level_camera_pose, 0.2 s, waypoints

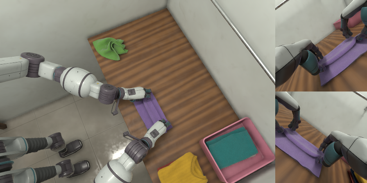R 125 1103 170, 29 93 23, 72 -37 59, 28, tips 21 34 153, 30 84 155, 6 81 154. L 32 1105 343, 36 93 10, -90 37 -24, 28, tips 21 -35 153, 30 -85 155, 6 -81 154. Base. Camera 1148, 0 94 33, 100 0 0
R531776293529593523572463559028t500500500i500500500m500500500 L508776336536593510410537476028t500500500i500500500m500500500 B500500500

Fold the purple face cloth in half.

R529776291526594521573467560027i500498499m500501500 L506776335531595509409533476027t500500501i500503499
